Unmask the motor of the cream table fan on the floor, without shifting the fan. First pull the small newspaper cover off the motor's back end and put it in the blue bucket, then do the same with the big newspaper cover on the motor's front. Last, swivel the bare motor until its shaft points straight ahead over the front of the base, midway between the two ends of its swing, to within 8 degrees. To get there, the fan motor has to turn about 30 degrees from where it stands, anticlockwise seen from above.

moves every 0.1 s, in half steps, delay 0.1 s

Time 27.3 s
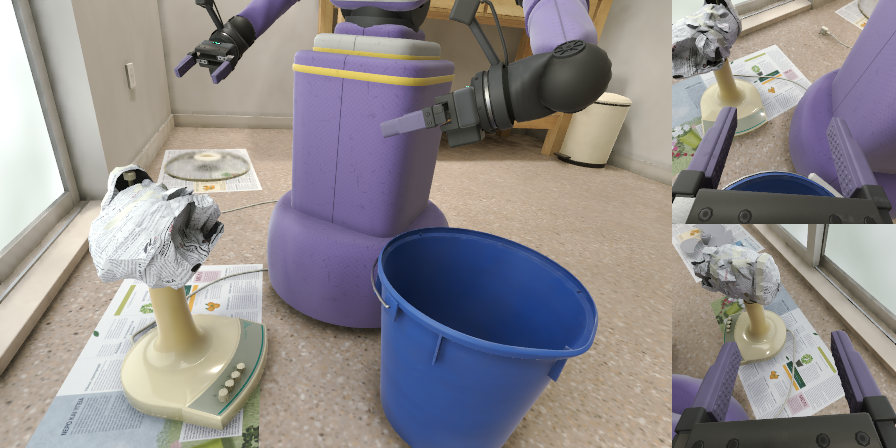C527 R436519436474542413404495526068e484459493 L521522368420540545549500587068e569475395

hold
R501506503 L502504501
R501520503e505522491 L501520503e499518497
R502534501e510540487 L501536503e502534497
R502546501e509548484 L500546500e500542496
R500550500e505550482 L500548500500500500500e497542494
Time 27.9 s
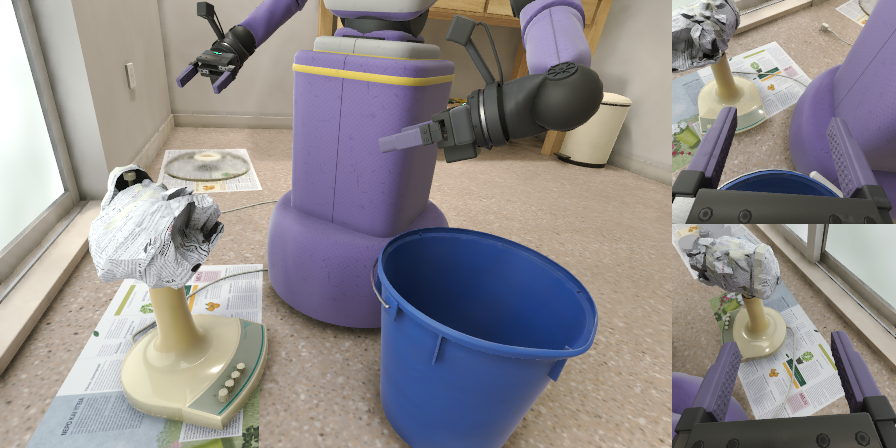C527 R436525436474542413404495526068e485464491 L521528369420539545549500587068e569479394

R500544500e504546484 L500544500e500540496
R500532500e506538490 L502534501e505538498
R500518500e507528495 L500518500e510530503
R500504500e504512497 Le506512501
L500498500
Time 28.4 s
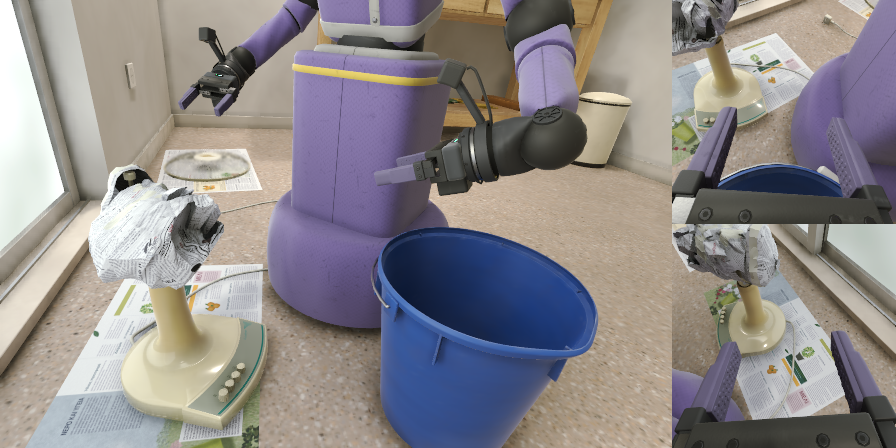C527 R436534436474542413404495526068e487475488 L521537368420540545549500587068e570489394

hold
hold
hold
R501496482506492506500
R503490463513484510500
R503488454516478511500
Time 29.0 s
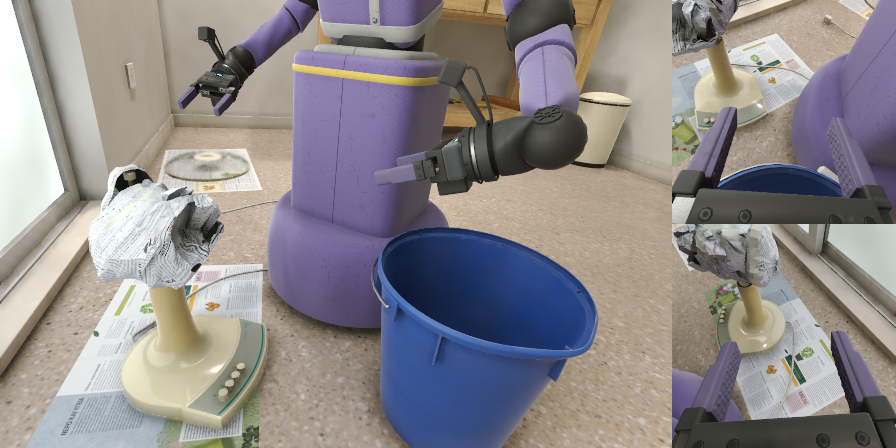C527 R436534434476543413403493523068e487475488 L521537368420539545549500587068e570490394

R505486450517476514500
R503486449519476515500
R503486449520476513500
R503486454518478512500
R505488459516478511500e395472503
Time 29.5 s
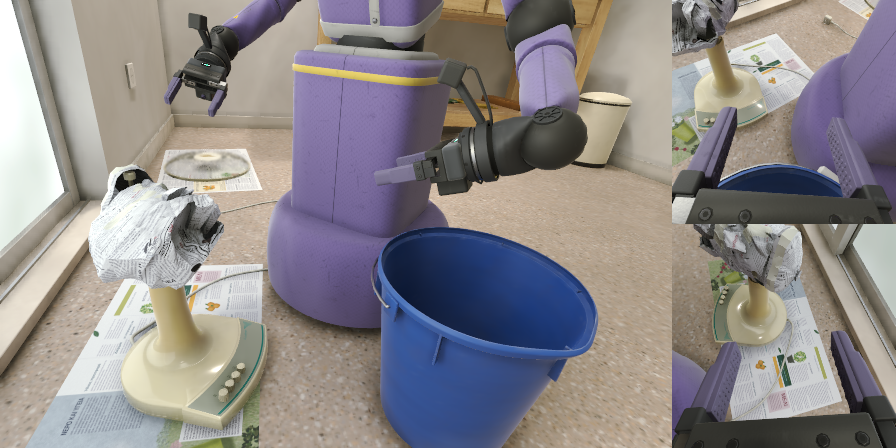C527 R437531420488556418402478500068e472471493 L521537368420539545549500587068e570490394

R507486456514478512500e435496489
R505486450516476513500
R502492451519476515500
R501498453520476513500
R502500451520476513500
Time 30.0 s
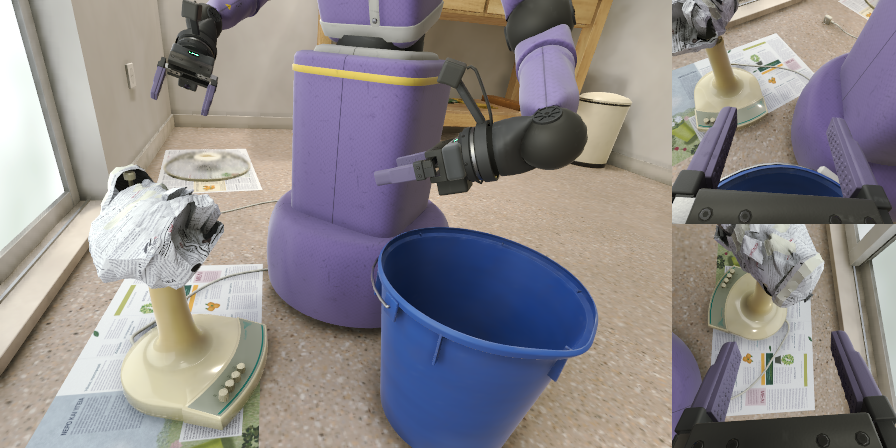C527 R438528407497568426409468474068e460473490 L521537368420539545549500587068e570490394

R500504450519476515500
R500508450519476515500
R502514451519476515500
R502516451519476515500
R502518451518474512500
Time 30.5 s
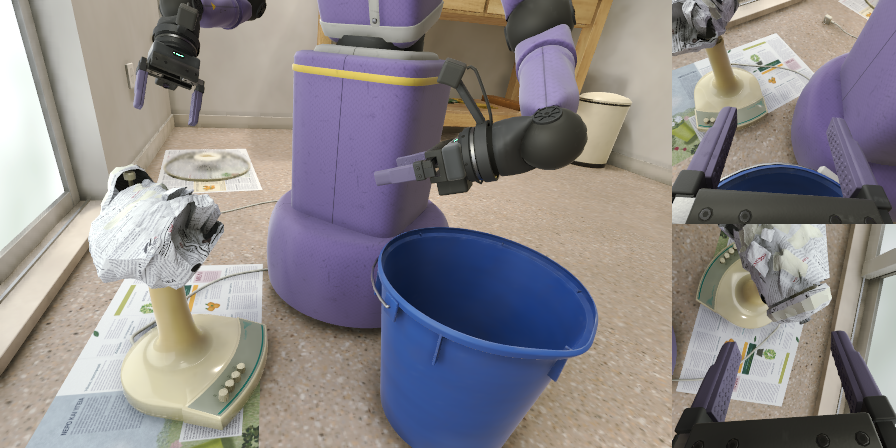C527 R438530393502580441422464449068e452484475 L521537368420540545549500587068e570490394

R500518454518476512500
R500516459516478511500
R501512469511484509500
R501504487504492505500
R501498498
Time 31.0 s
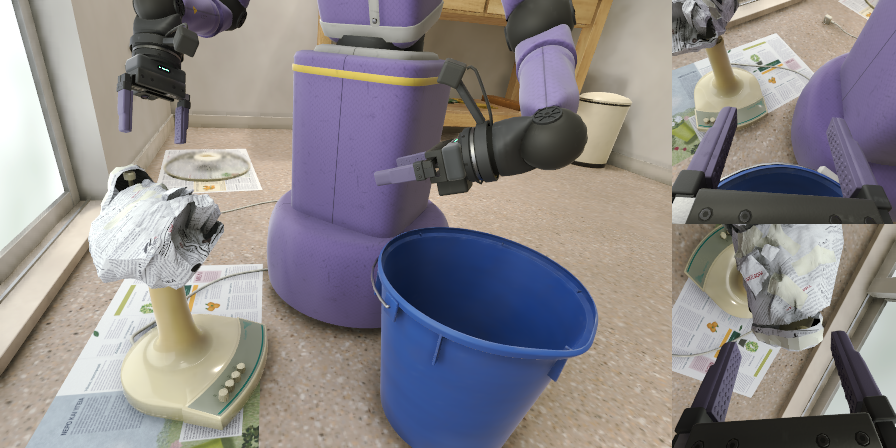C527 R438536381503589455439466429068e446489458 L521537368420539545549500587068e571490394

R502498501500500500500
hold
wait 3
R501498503
hold
hold
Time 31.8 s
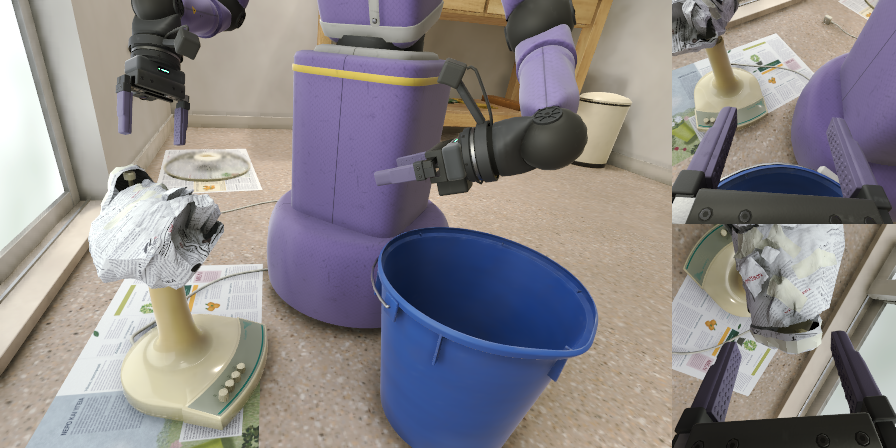C527 R438535381503589455440466428068e446489457 L521537368420539545549500587068e571490394

R491508516496502507470
R481520530492504514500
R470530541487506520500
R466538549484506525500
R463542546483506530500
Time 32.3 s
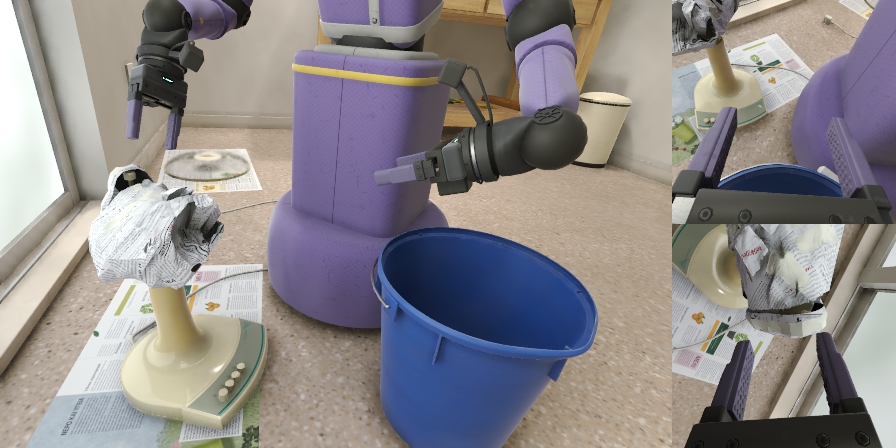C527 R434540386494586450442456432039e448488464 L521537368420539545549500587068e571490394

R465544533483506530500e550512517
R471546507484506525500e577534481
R478548486486506524500e586544449
R485548473487506523500e567536434
R490544469488506521500e537524434
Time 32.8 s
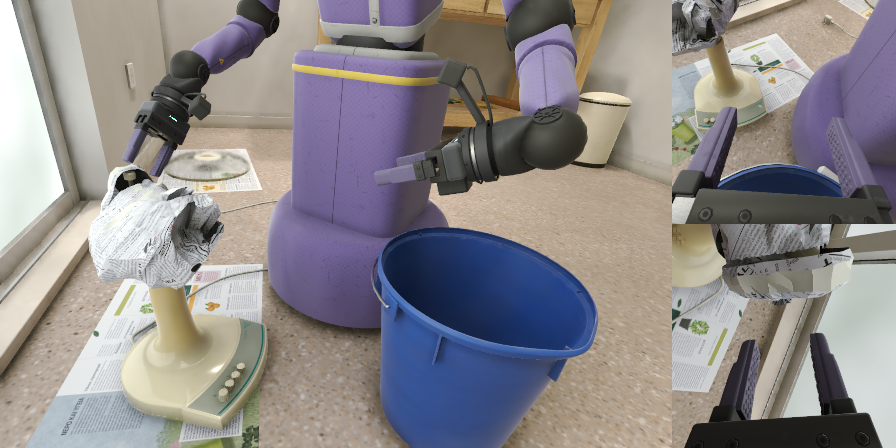C527 R426552391471573439452433443038e463492465 L521537368420539545549500587068e570490394

R492534470493504512500e513516443
R490526474497502505500e498510451
R489522475e487506454
R489520478e482502458
R495512488
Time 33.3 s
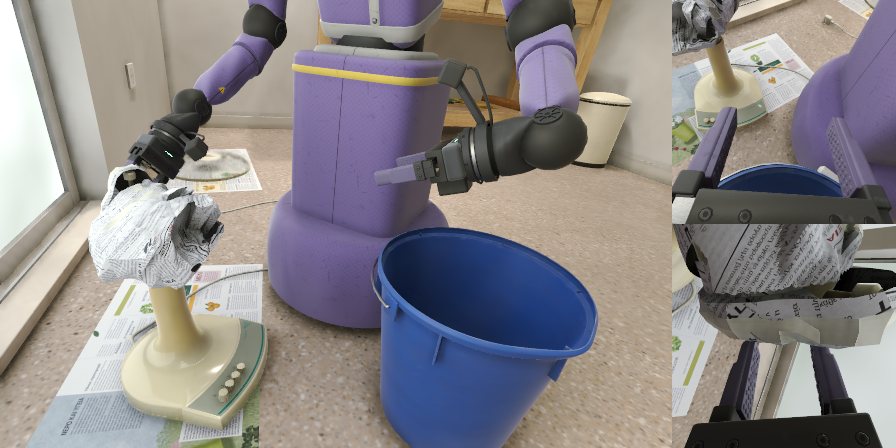C527 R422562384462566436458425448038e466496451 L521537368420539545549500587068e570489394

hold
R500498500
hold
hold
R502498501500500500462
hold
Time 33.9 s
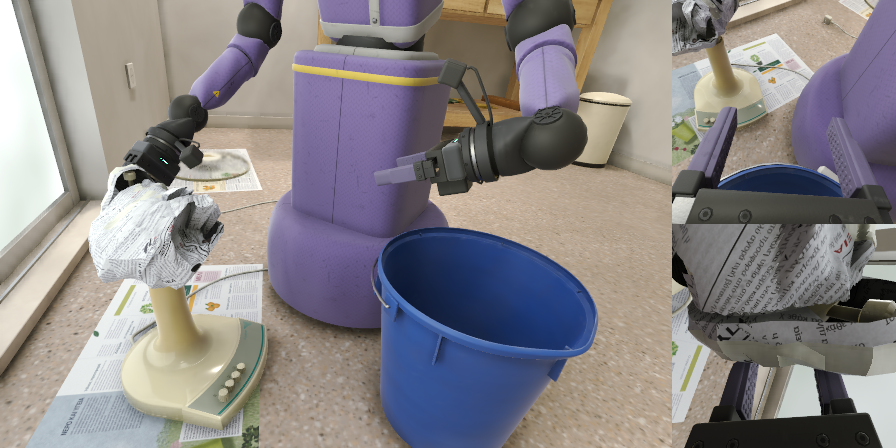C527 R422564382462566436458426448038e465496448 L521537368420539545549500587068e570489394

hold
hold
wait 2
R495498504
R491498509
R485498515
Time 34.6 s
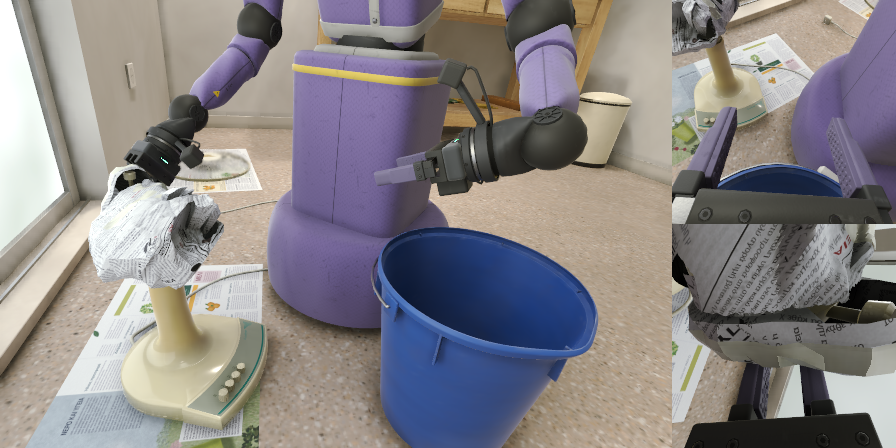C527 R422564382462566436458426448020e465496448 L521537368420539545549500587068e570489394

R483498518
R482496520
R484492521
R486490522
R487488523e497496514
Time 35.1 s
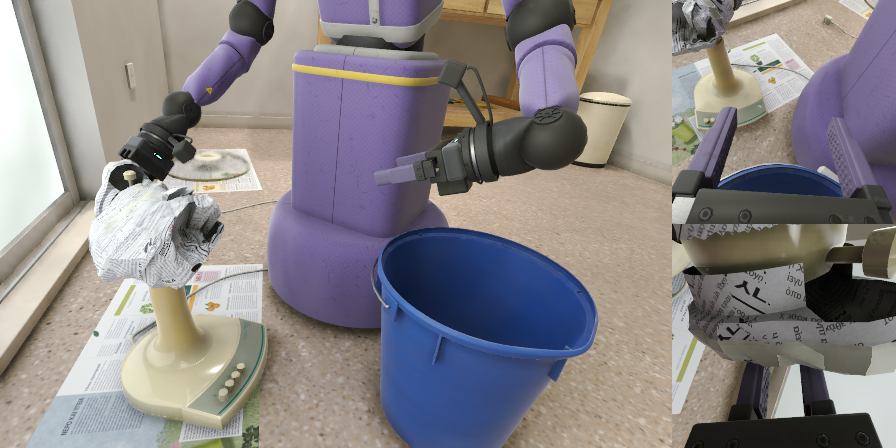C527 R417563387462567436458426448020e460495452 L521537368420539545549500587068e570489394

R492488523e505498516
R497486521e504498518
R499490513
hold
hold
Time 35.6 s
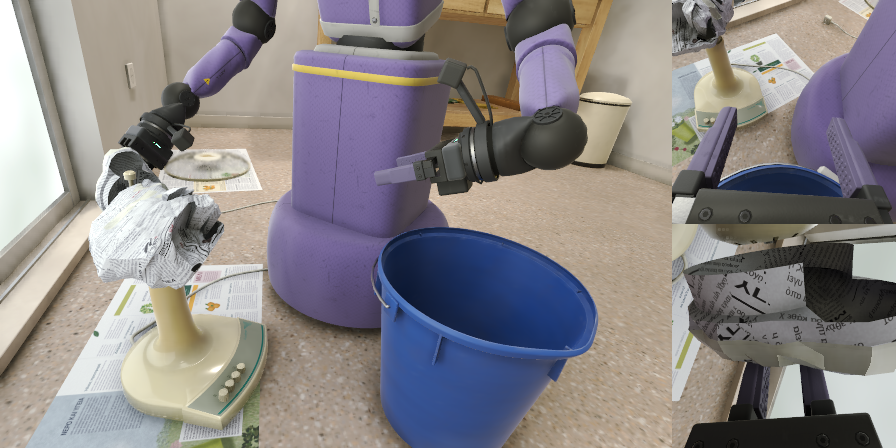C527 R415560392462566436458426448020e461494457 L521537368420539545549500587068e570489394

hold
R506486510 L503498499486506504476
R513470521 L505498498472512509500
R523454529 L512496495467516509500
R528442532499498497500 L516496493469516510500
R533430523500498491500 L520494488469516510500
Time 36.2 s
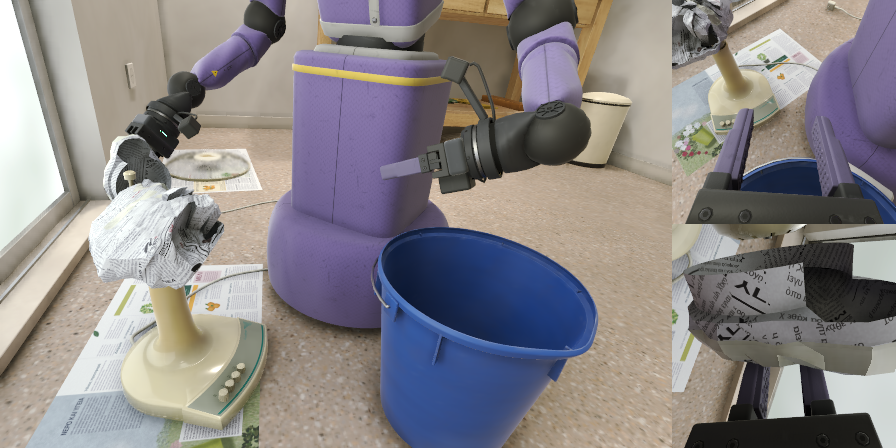C527 R418554396462567436458426448020e467493463 L522537368421543545555516582044e572489394

R541424509502496485500 L524492486469514510500
R546424496503494479500 L529492484469514510500
R553426484502492476500 L534490480468516508500
R559432473503492474500 L537488479468516508500
R563442464504492472500 L538488478469516510500
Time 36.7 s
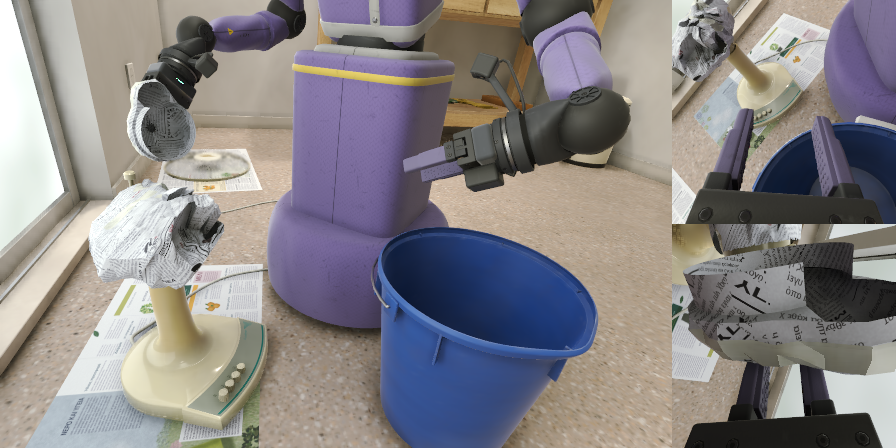C527 R430535397475573436449434444020e475490472 L530535363424549542563544564044e575486392

R568454456504492472500 L541488475469516510500
R572466449503492474500e486516464 L542488473469514510500
R575476443503492474500e484518459 L544486474469514510500
R576484442503492474500e480516454 L544486474470516508500
R577488440501492473500e474514451 L544486474470516508500
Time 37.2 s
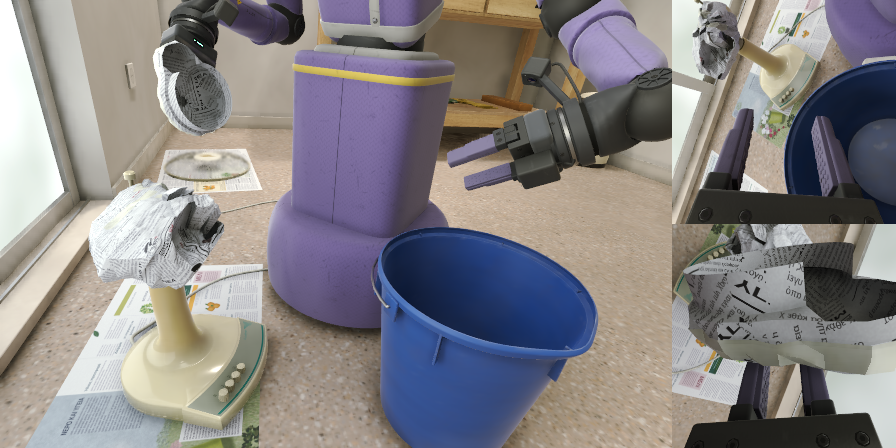C527 R448524385498579439439451438020e474494464 L541532356424553538565566538044e579483389

R577490440501492473500e476512448 L541486475467514509500
R580490444503492474500e480510445 L539488476467514509500
R582492447503492474500e492508445 L539488476470516508500
R586496452504492472500e495506447 L535488478470516508500
R588498457504492472500e492504452 L533488482467516509500
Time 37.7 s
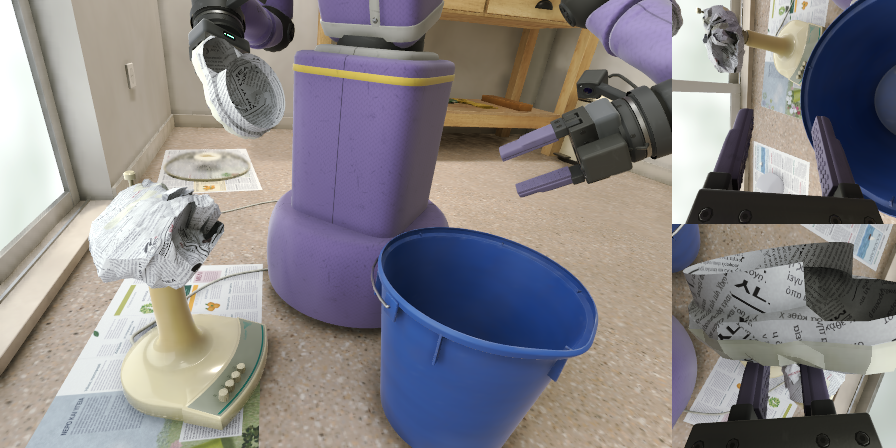C527 R470522369521579442433468433020e470497451 L553529349424557533562578507044e582479384

R589504463502492471500e497502460 L530490483467514509500
R593508469502492471500e500500463 L525490484470514508500
R595510477504494472500e501498466 L518492487470516508500
R594514484504494472500e503498470 L515494490467516509500
R593518490503492474500e504498472 L510494494467516509500
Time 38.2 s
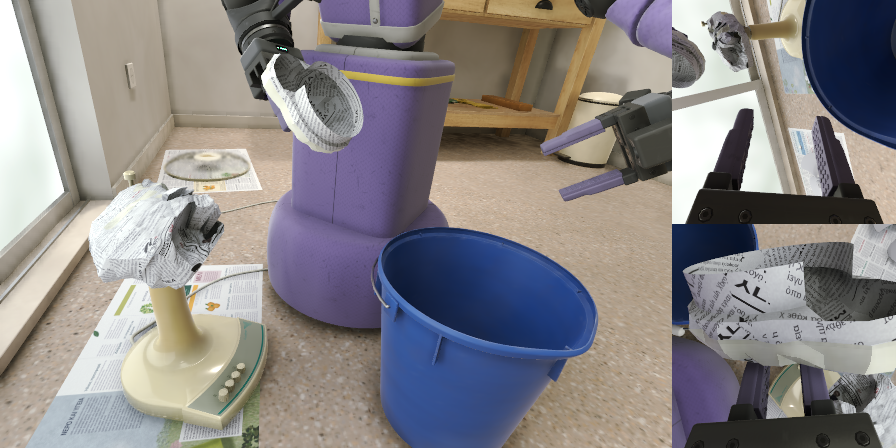C527 R494524359544573447432488428020e470497440 L561527343424559526553581474044e583476381

R592520494503492474500e504496472 L505496498470514508500
R592524499503494474500e508496473 L502496501470514508500
R593524502503494474500e509496468 L500496500469516510500
R592524503503492474500e507494463 L498498499469516510500
R588524506502492476500e512490458 L497498501469514510500
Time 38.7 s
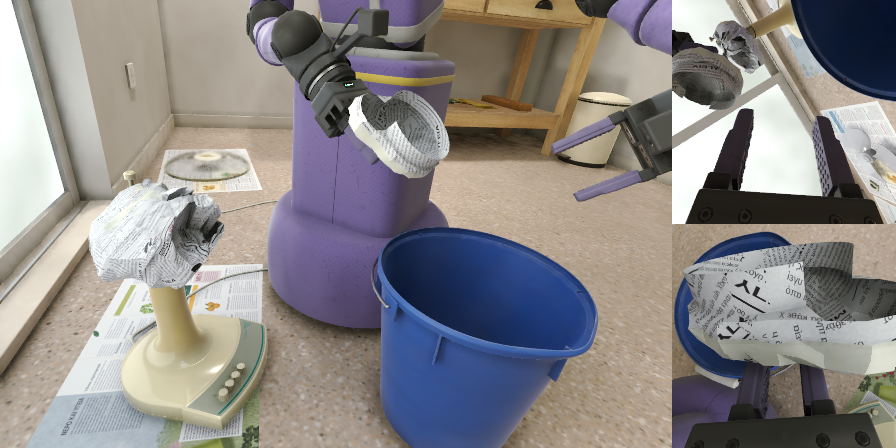C527 R520530357563562453436507423020e472496433 L563526342421559520540573444044e583476382

R582524505503494479500e515486456 L499496502469514510500
R575520505505496480500e522484453 L499496502470514508500
R558516503503496483500e526486462 L499498502481508505500
R542512503501498489500e526486471
R521506503500498496500e515490481
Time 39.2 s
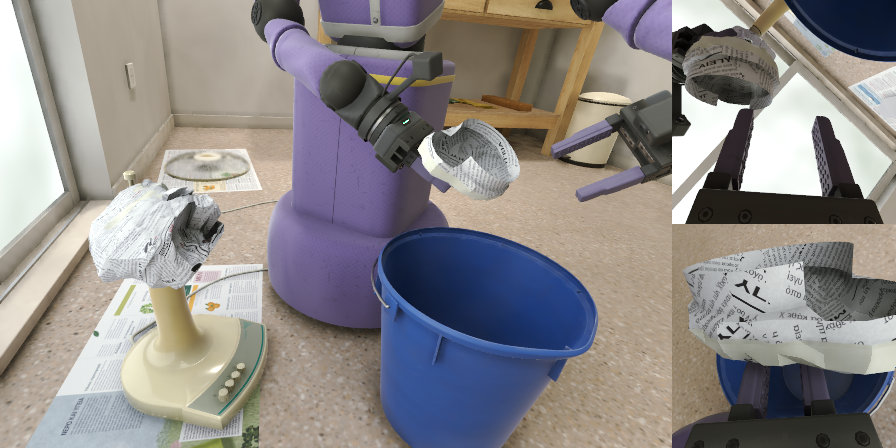C527 R542537358577549458443521421020e478493422 L563526342419557515526558423044e583477384

Re505496491
R501498503
hold
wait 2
L498496503
L497494505
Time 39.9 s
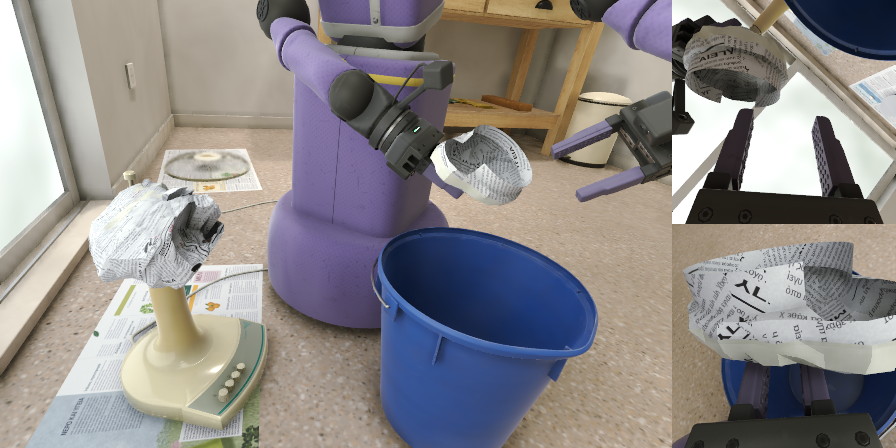C527 R545538358578547459444522420020e479492420 L563526342419556515526558423044e583477384

hold
hold
hold
L484508505
L467518507
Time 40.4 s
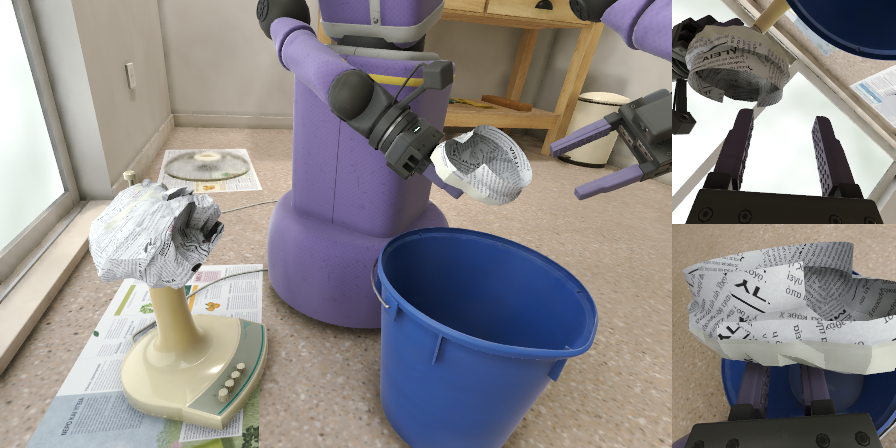C527 R545538358578547459444522420020e479492420 L562526342419557515526558423044e584477384

L458524509
L458526509500502500500
L460524510
L466520508
L479510504
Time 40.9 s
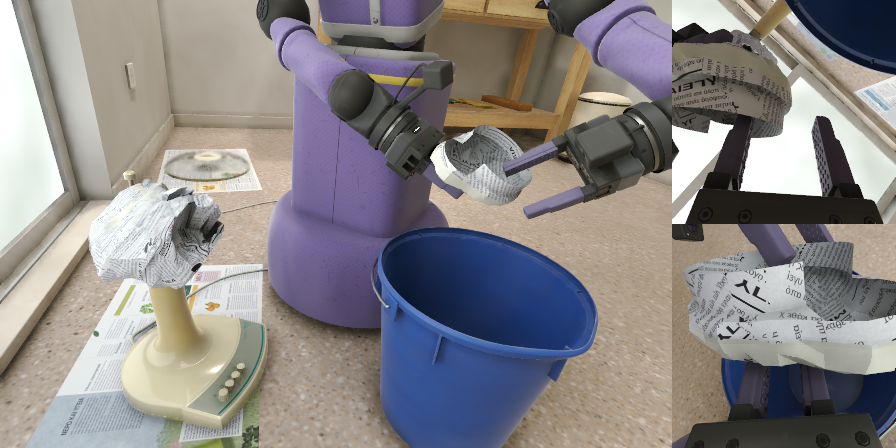C527 R545538358578547459444522420020e479492420 L551533344419556516525558423044e579482386

L492502502
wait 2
L501496503500500500460
L501498503500500500460
L499498502500500500460
L499498502500500500460
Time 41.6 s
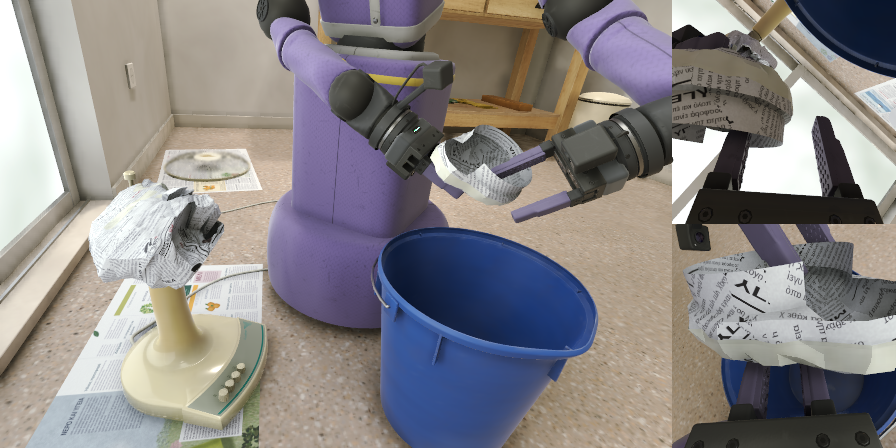C527 R545538358578547459444522420020e480492420 L549534344419556516525558423040e578483387

hold
hold
hold
hold
R499500502500500500522
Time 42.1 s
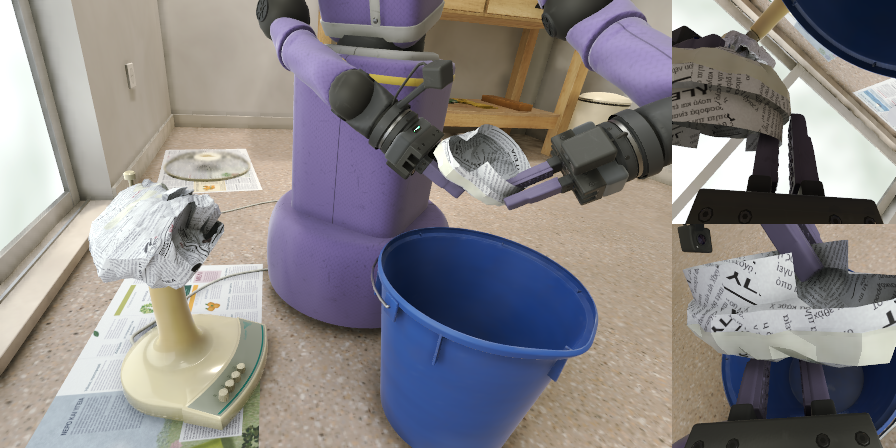C527 R545538358578547459444522420020e479492421 L549535344419557515526557422007e578483387

hold
hold
hold
L499496502
hold
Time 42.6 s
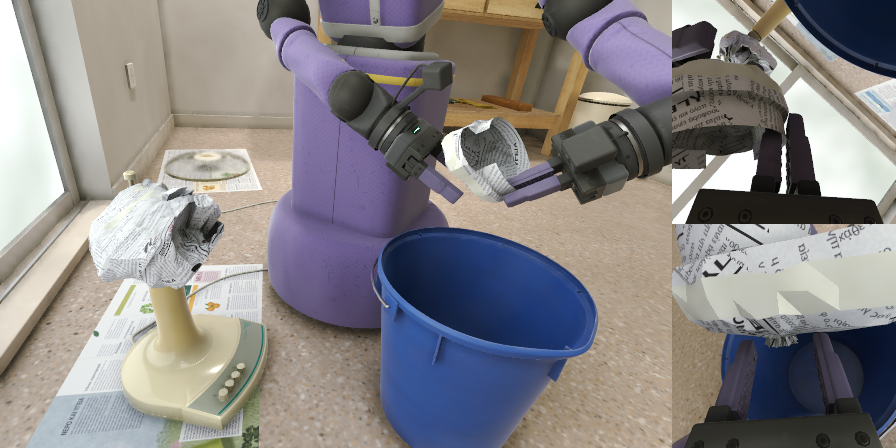C527 R544538358578547459444523420042e480492420 L549534344419556516526558423004e578483387

hold
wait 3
R491492504
R474482510
R451472514
R431464517
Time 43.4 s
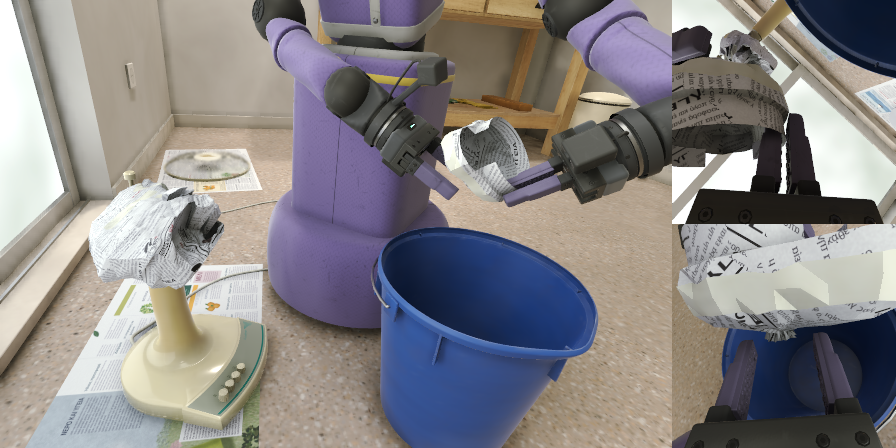C527 R542536359578547459444522420042e476493422 L549534344419556516525558423004e578483387

R415464512500508500500 L500500504494504494500
R404468504503522504500 L501506510485512485500
R396470497503530506500 L502510513479520479500
R394472493502532505500 L500512512477522480500
R392476492502534505500 L501512510477520480500
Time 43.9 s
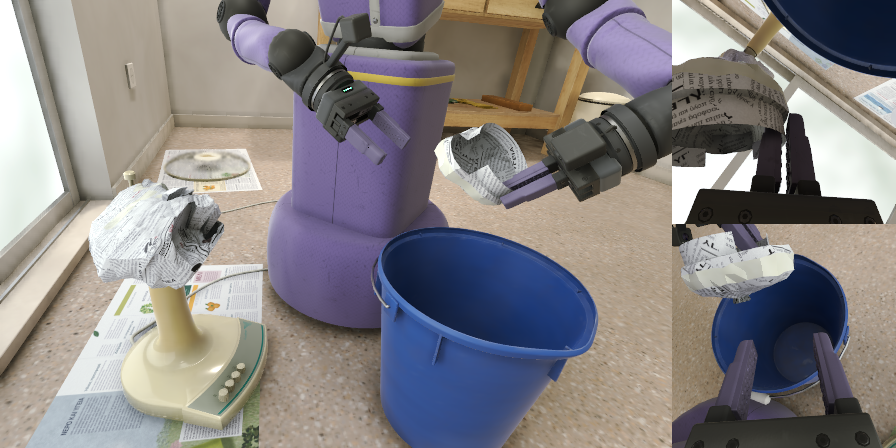C527 R518528361570550449433522429042e459495434 L550536346426565517523549416004e579483389

R393476495503534506500 L503510511478520478500
R393480500502534508500 L503510511478522478500
R390484508502536508500 L503510511477522480500
R391488519502536508500 L503510511477520480500
R394492530502536508500 L503510511478520478500
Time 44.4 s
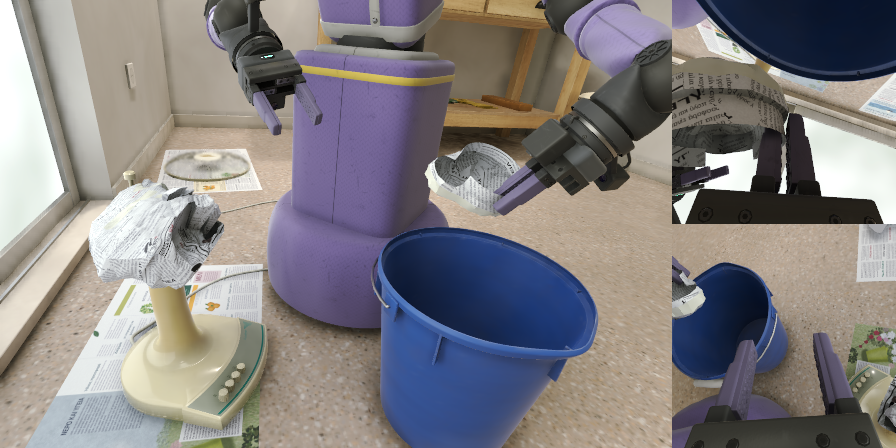C527 R488522360548556432413518454042e451493447 L550539348444581514512525404004e582481394

R397498541502538508500 L501510510478520478500
R401504550502538508500 L501508510478520478500
R405508559503536506500 L502508508477522480500
R410512567503534506500 L502510508477522480500
R414514569504534509500 L502510508478520478500
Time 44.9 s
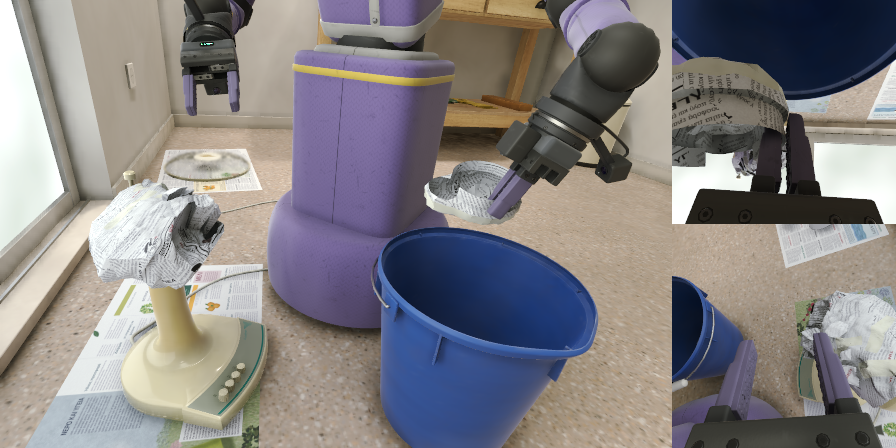C527 R461522372519560422402513486042e448487465 L551542351463593504495503400004e585480399

R414514571504534509500e534482558 L503510506478520478500
R419520576502536508460e555488554 L503510506478520478500
R429526582502536508460e570492546 L503508504477520480500
R441534586504536509460e574494536 L503508504477522480500
R453538588505534507467e574494528 L503510504478522478500
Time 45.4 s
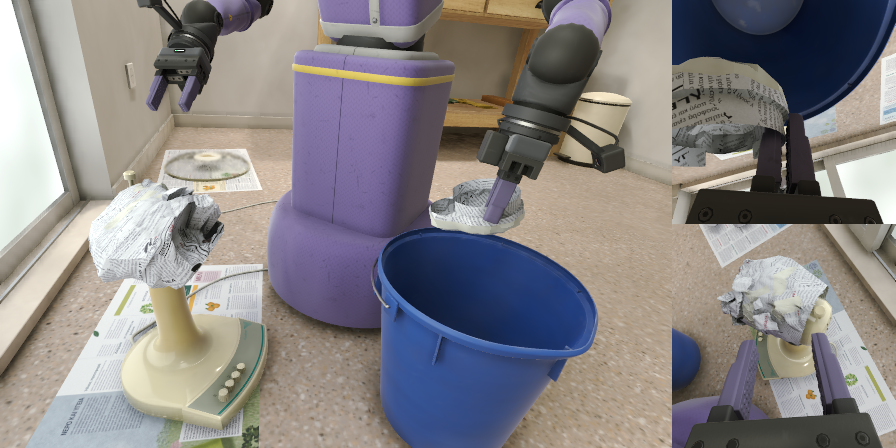C527 R439526392490562422402506517033e458482481 L552546352482598489474485405004e585479403

R466536577503528506500e563494519 L502514505480518482500
R478530561503522506500e548496508 L500520509486512488500
R487520541503516504500e533500502 L499538511488510489500
R494508519e516502500 L497558510486512488500
R499502506 L497576510485514485500
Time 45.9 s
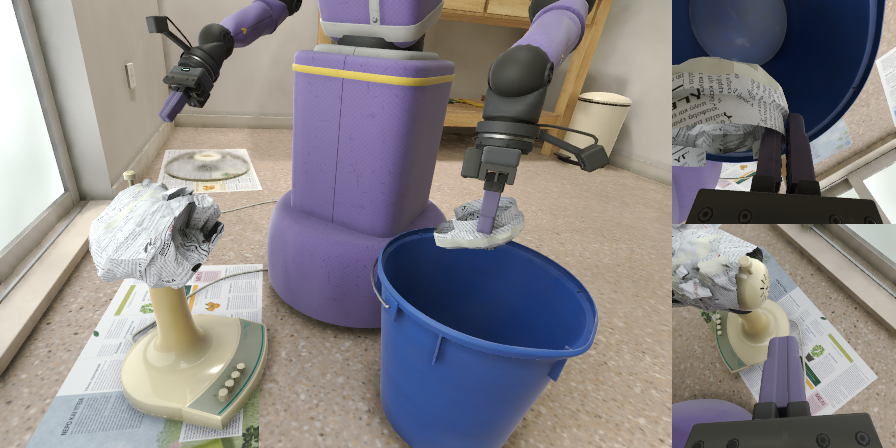C527 R431534409470563428408501539000e471479486 L552552354495597475457475413004e582481408

L498588508482516483500
R499500502 L498590508484512487500
L496582507492506493500
L497578505
L498576503
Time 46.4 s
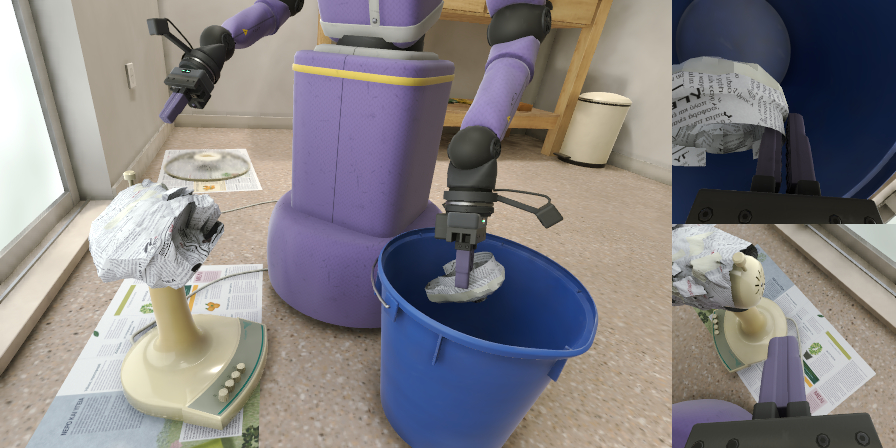C527 R430535410469563429408500540000e472480486 L551575355502593463444470423004e568491407

L498568503500500500500
L505552498499500497500
L503538504501500498500
L494520510
hold
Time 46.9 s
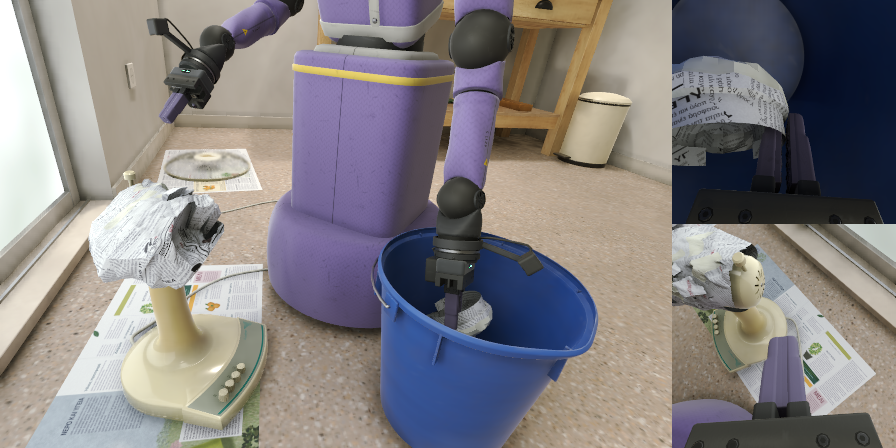C527 R430535410469563429408500540000e472480486 L551592355502592462443470423004e550496394

hold
hold
hold
hold
L503500499
hold
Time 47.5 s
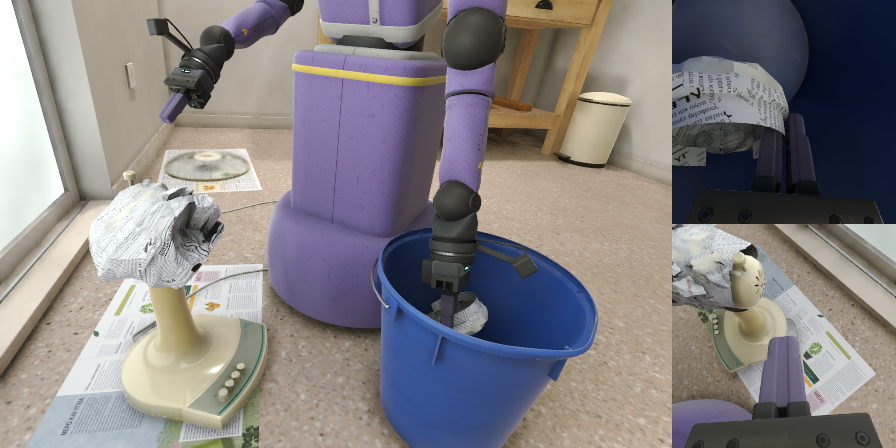C527 R430535410469563429408500540000e472480486 L550593356503593463444471423004e549496393

hold
hold
L500498500499500502532
hold
hold
hold
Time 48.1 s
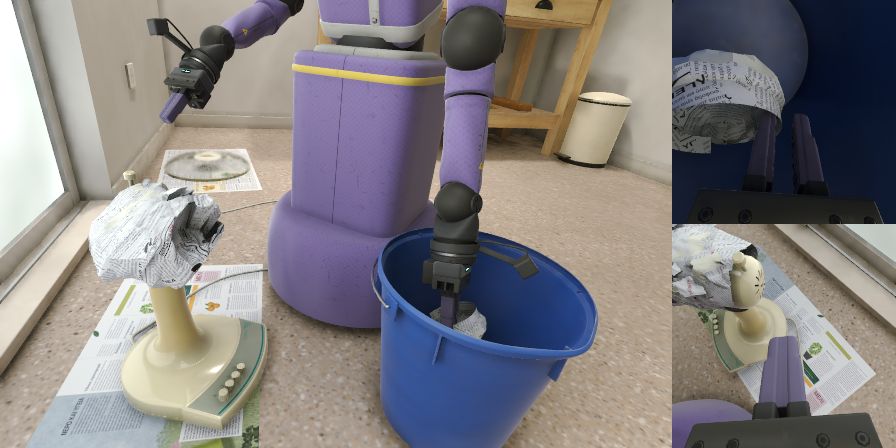C527 R430535410469563429408500540000e472480486 L550593356502593462444470423019e548496391

hold
hold
hold
hold
hold
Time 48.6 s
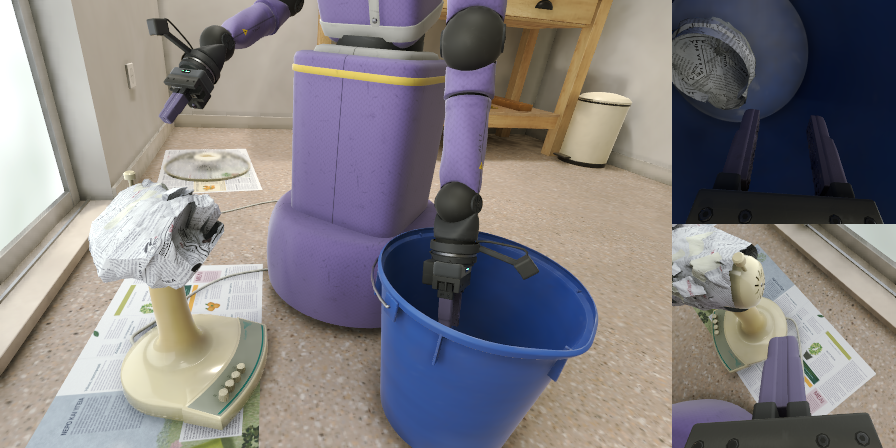C527 R430535410469563429408500540000e472480486 L550593356502593462444470423036e548496391

hold
hold
L506494494
L510478490499500497500
L501464498500500500500
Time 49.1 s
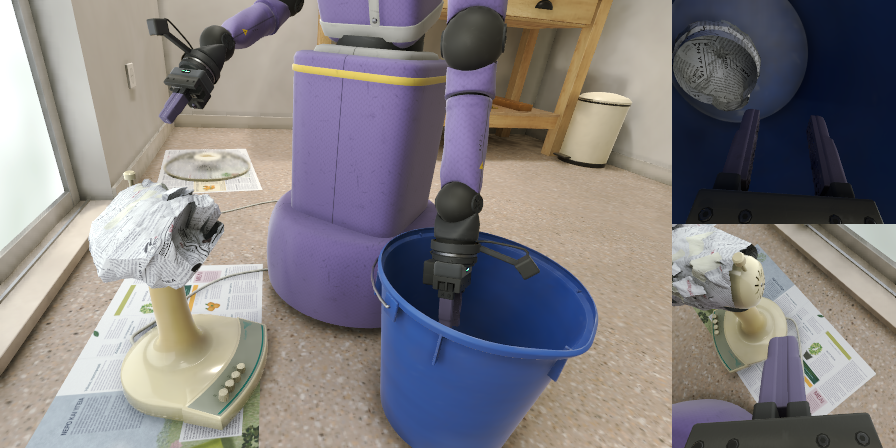C527 R430535410469563429408500540000e472480486 L551593355502593462444470423036e549496391

L492444507
L496420503
L497406496e582464530
L494400490500504500500e573460513
L485398485497514498500
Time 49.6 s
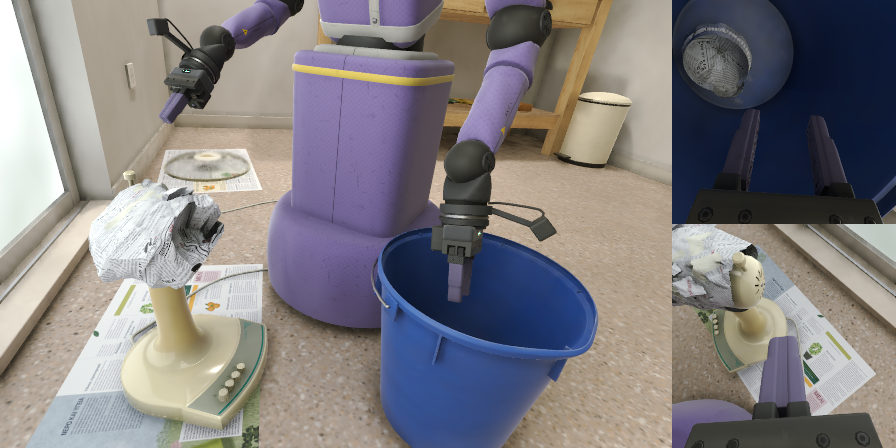C527 R430535410469563429408500540000e472480486 L550575355502593463444470423036e570490404

L477398480493526496516
L463406480492532493500
L448416482492534493500
L429434488491536495500
L411452496491536495500
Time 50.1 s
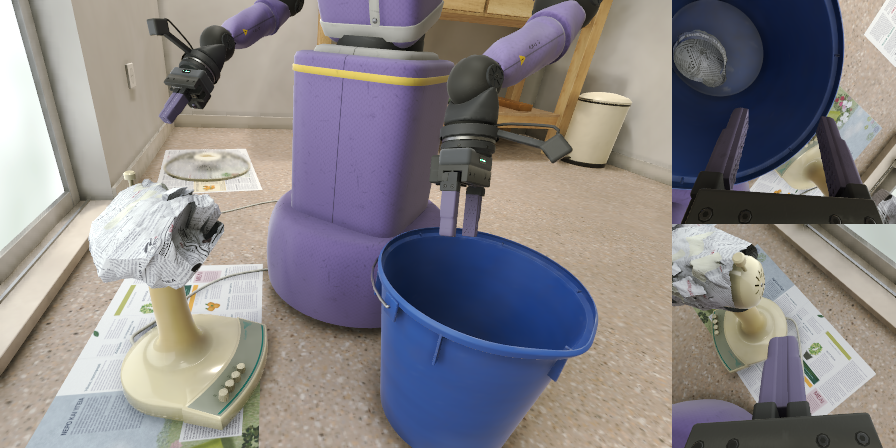C527 R430535410469563429408500540000e472480486 L542549351497591459426471439052e583481402

L401466502491534495500
L398474507491532495500
L397478509492532493500e434540486
L395478508493532496500
L395480508493532496500
